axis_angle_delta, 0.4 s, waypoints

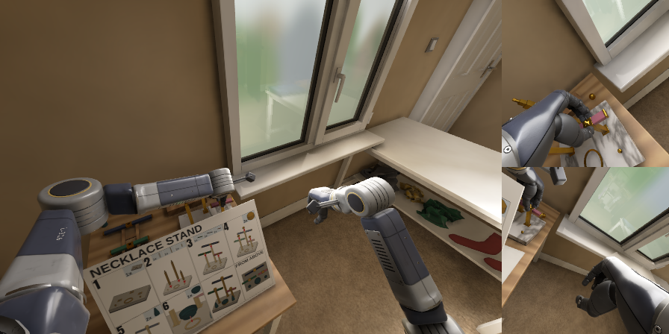R 504 -165 930, 0 0 -100, 95 30 0, 11, tips 15 29 124, 15 65 125, 6 43 74, -10 40 66, -22 39 60. L 598 156 859, 0 0 -100, -89 -46 0, 11, tips 15 -33 124, 23 -59 126, 7 -59 125, -10 -43 56, -22 -41 51. Base. Head 4 39. Camera 119 6 1433, 77 6 -64, 7 -100 0

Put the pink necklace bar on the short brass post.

right position: 0.0 0.0 0.0; thumb: 0.0 0.0 0.0; index: 0.0 -0.1 0.0; middle: 0.0 0.0 0.0; little: 0.1 0.0 -0.1
left position: 0.0 0.0 0.0; gripper: 1.8; thumb: 0.0 0.4 0.0; index: 0.0 -0.4 0.0; middle: 0.0 -0.4 0.0; ring: 0.0 0.0 0.0; little: 0.0 0.0 0.0
